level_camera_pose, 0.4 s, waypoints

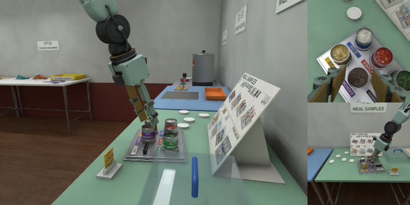R -29 239 750, 29 93 23, 62 0 -79, 61. Base. Camera 1205, 0 23 97, 100 2 0
R493560437529593523562500421061 B500500500

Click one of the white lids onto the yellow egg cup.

R500555452529593524564500423076
